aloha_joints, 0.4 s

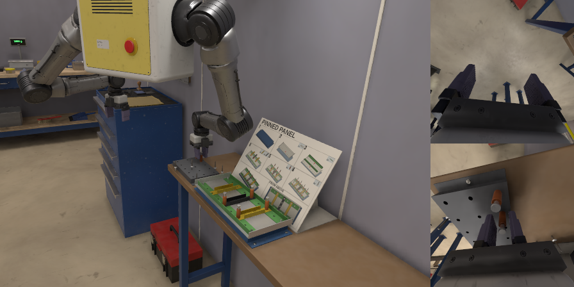R joints 27 3 -64 72 26 -82 -3, 407 32 58, 0 1 -100, 87 -50 0, 26. L joints -27 45 7 126 43 -94 20, 264 411 210, 0 0 -100, 0 -100 0, 94. Torso joints 633. Base. Camera -724 -710 625, 81 48 -35, 52 -85 3
[-0.463, 0.782, 0.126, 2.193, 0.753, -1.646, 0.347, 1.00, 0.472, 0.061, -1.116, 1.252, 0.456, -1.432, -0.051, 0.28, 0.633, 0.000, 0.000, 0.000]

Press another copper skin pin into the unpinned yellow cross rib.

[-0.463, 0.782, 0.126, 2.193, 0.753, -1.645, 0.347, 1.00, 0.470, 0.057, -1.117, 1.234, 0.452, -1.416, -0.055, 0.28, 0.633, 0.000, 0.000, 0.000]
